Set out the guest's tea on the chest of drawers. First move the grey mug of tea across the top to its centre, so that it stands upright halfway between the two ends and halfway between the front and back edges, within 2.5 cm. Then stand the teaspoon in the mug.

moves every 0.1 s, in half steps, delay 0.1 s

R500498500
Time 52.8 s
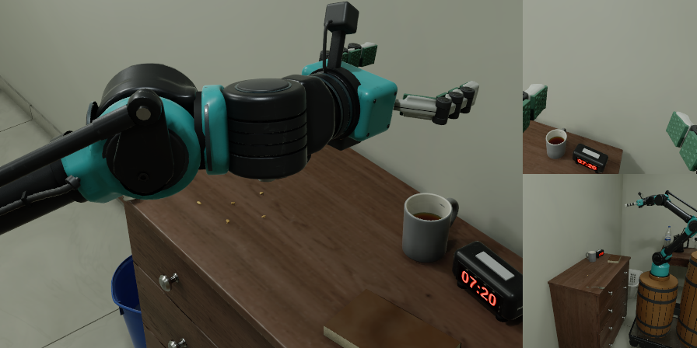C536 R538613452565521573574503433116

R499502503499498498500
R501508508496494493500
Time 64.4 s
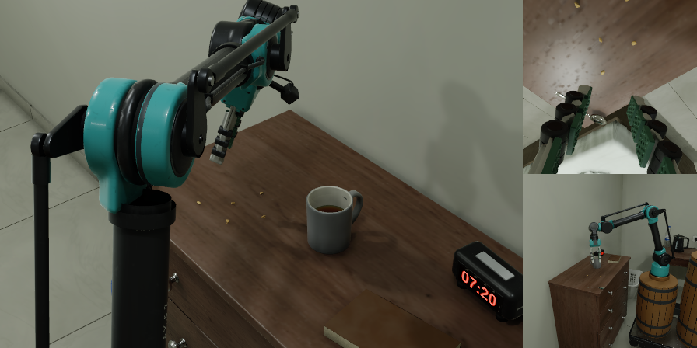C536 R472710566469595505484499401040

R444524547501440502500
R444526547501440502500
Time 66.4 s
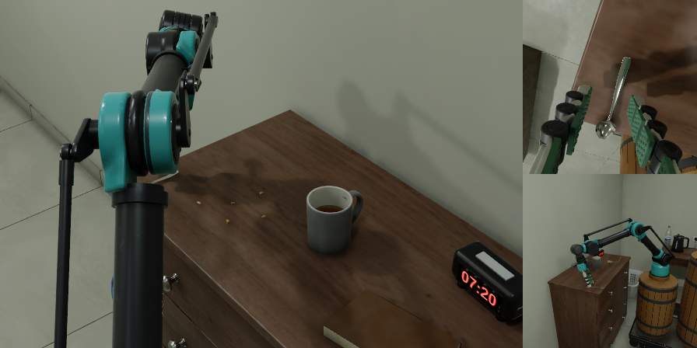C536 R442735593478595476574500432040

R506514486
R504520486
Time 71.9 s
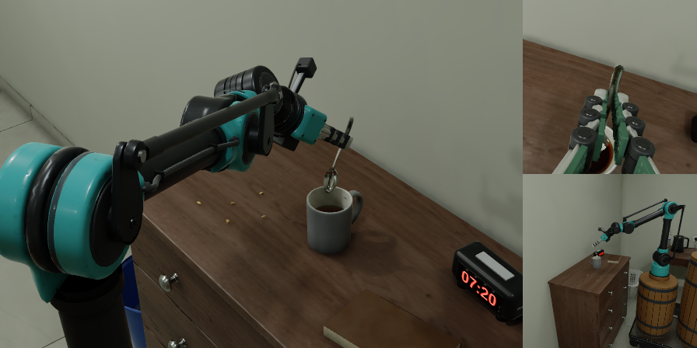C536 R525694544556564553569500427006

R499518498
R499532496
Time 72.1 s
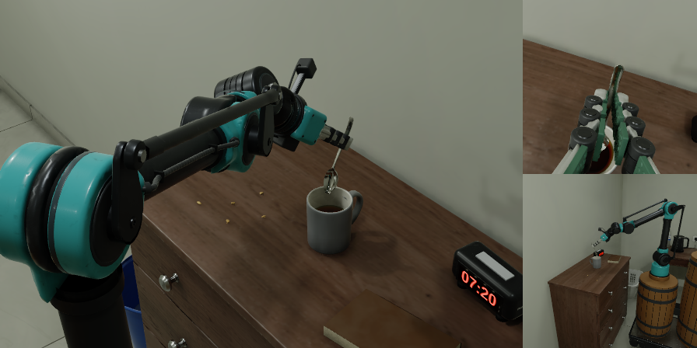C536 R525696544556564553569500427006

R496544495
R494550495
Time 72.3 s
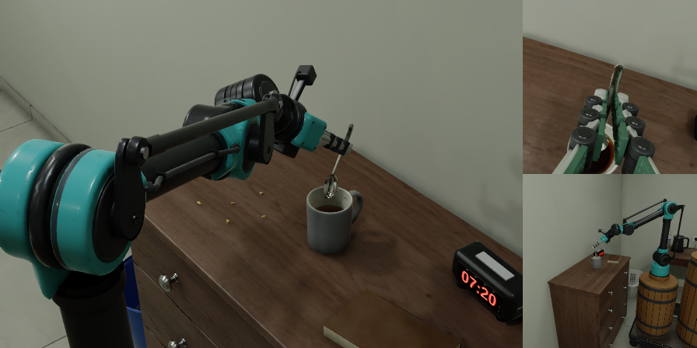C536 R525700544556564553569500427006

R494550494
R493550492
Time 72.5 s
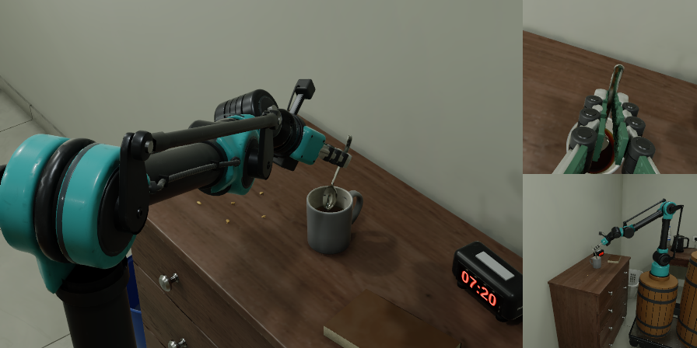C536 R524706543556564553569500427006

R491548492
R494544494
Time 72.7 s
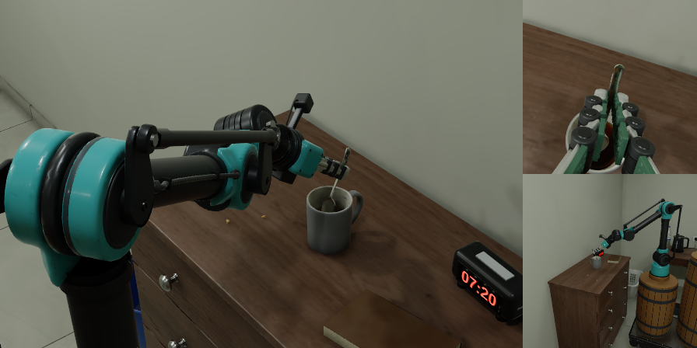C536 R523712542556564553569500427006

R494538494
R496528495
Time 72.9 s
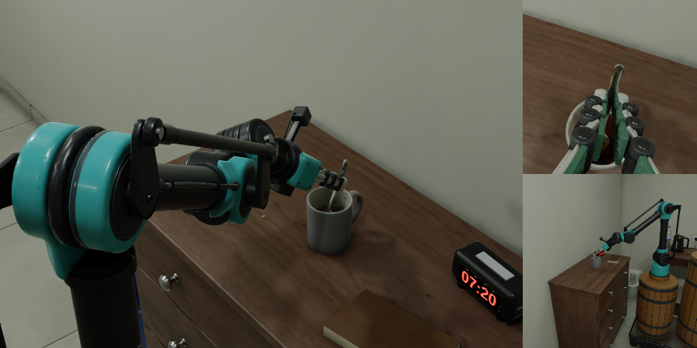C536 R523717542556564553569500427006

R497516497
R499506496
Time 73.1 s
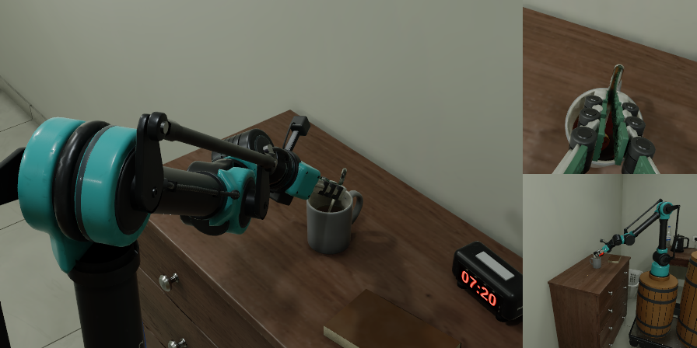C536 R523720542556564553569500427006

hold
hold
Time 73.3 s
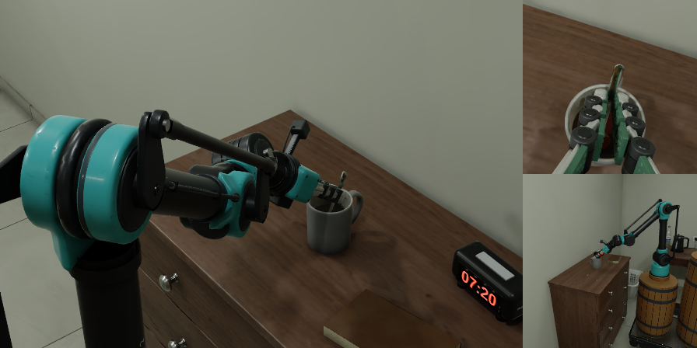C536 R522720541556564553569500427006

hold
hold
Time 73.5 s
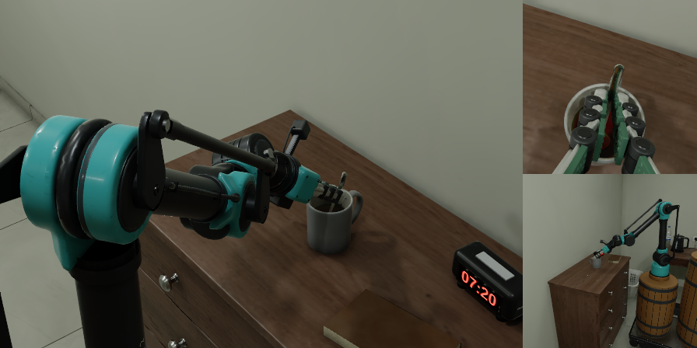C536 R522720541556564553569500427006

R498496501500500500513
hold
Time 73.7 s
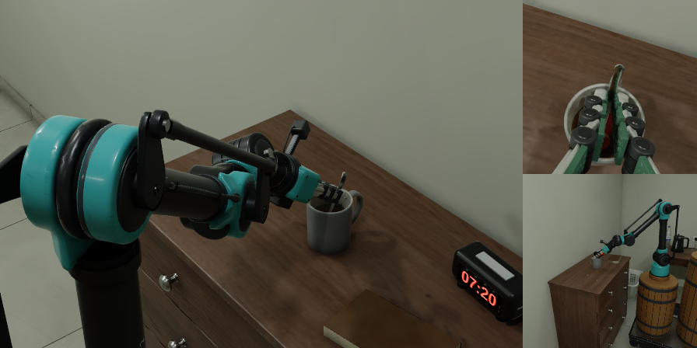C536 R522720541556564553569500427006

R499498498
hold
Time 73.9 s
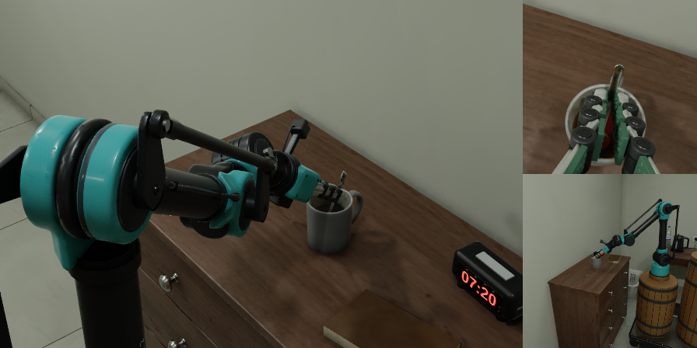C536 R522720542556564553569500427013

hold
hold
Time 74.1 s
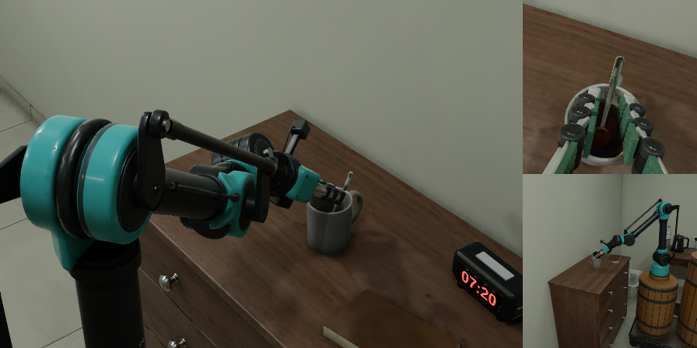C536 R522720541556564553569500427020

R499496498
R494492494
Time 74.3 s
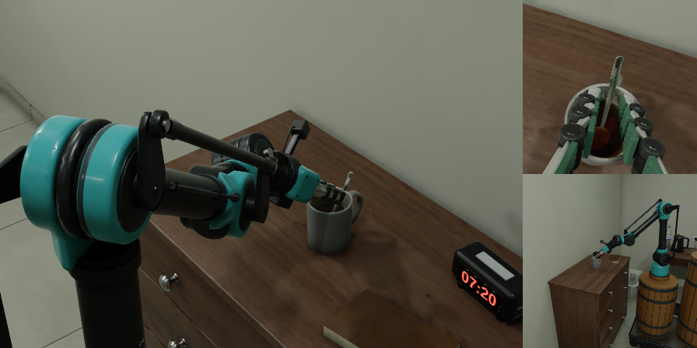C536 R522720541556564553569500427020

R488484487500500500540
R479472479500500500540
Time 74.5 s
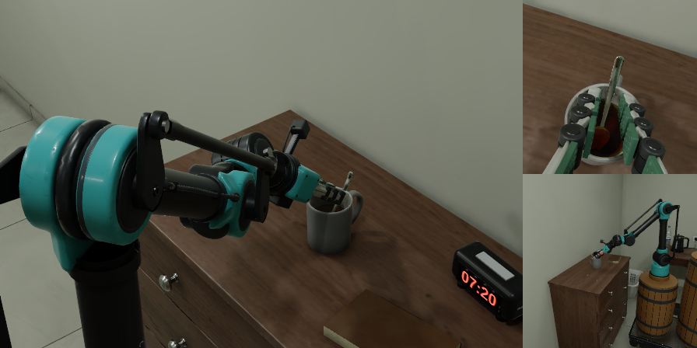C536 R522719541555564553569500427019

R470460472500500500540
R464448465502500499540
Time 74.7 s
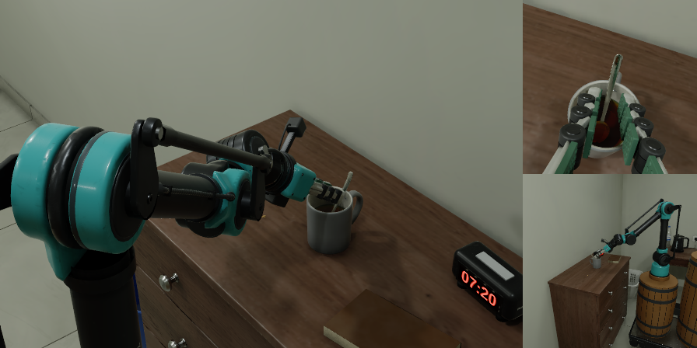C536 R519716538555565552569500427020

R461440464502500499540
R462432466500500500540
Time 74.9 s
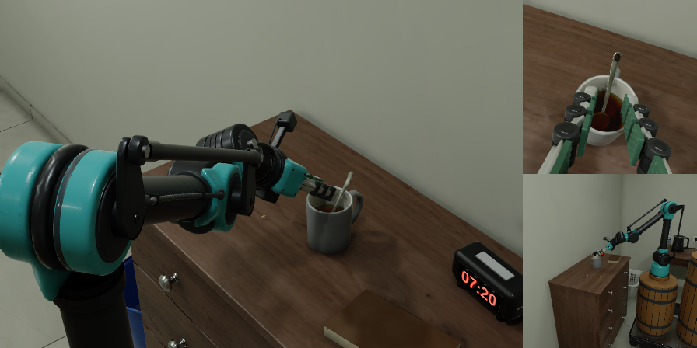C536 R515710534556564553569500427039

R464428467500500500534
R469432470
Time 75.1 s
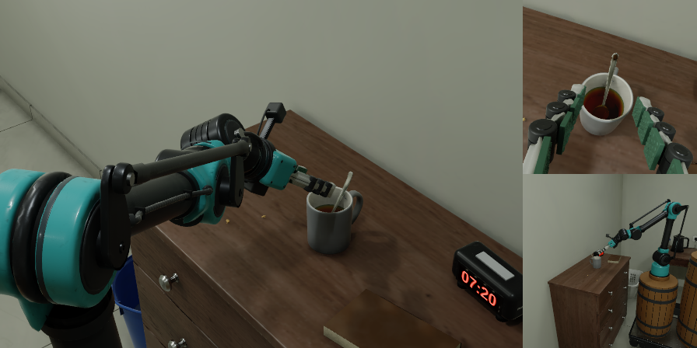C536 R511703531555565552569500427067

R473442475
R482458483
